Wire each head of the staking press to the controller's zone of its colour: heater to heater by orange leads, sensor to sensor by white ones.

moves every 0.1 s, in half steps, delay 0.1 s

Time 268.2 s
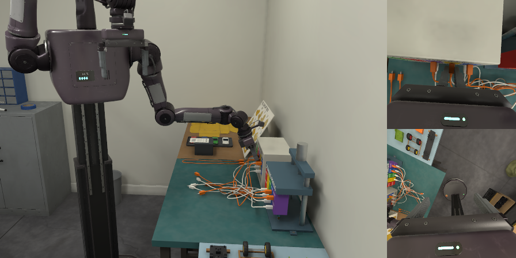C517 R448535479500600500411500455110e369455513 L575651602543590497493500400013e464594605

hold
hold
hold
hold
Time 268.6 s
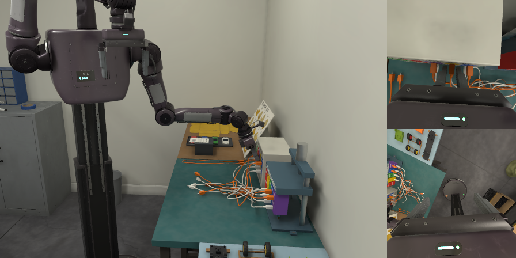C517 R448535479500600500411500455110e368455513 L576651602544590497493500400022e464594605

L496498499
hold
hold
hold
L498500501
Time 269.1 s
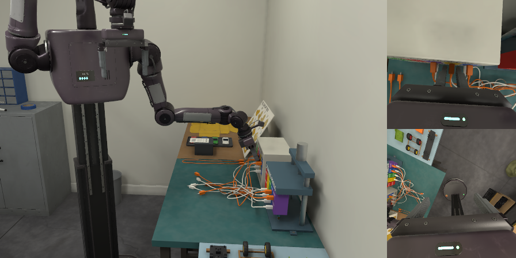C517 R448535479500600500411500455110e368455513 L575651602544590497493500400022e464594605

L498504501
L496506501
L496504501
hold
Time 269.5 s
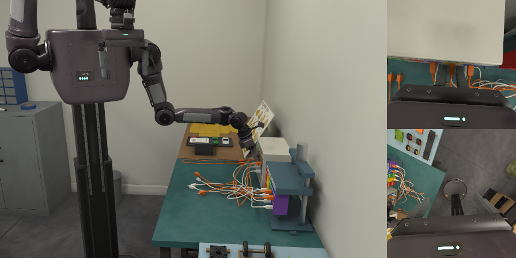C517 R448535479500600500411500455110e368455513 L575652602544590497493500400022e464594605

hold
hold
L498498501500500500478
hold
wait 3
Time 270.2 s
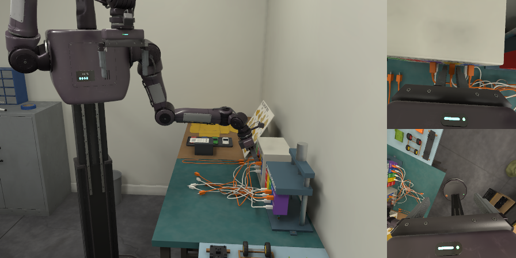C517 R448535479500600500411500455110e368455513 L575652602544590497493500400013e464594605

hold
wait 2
L504498501
L511498500
L519498499
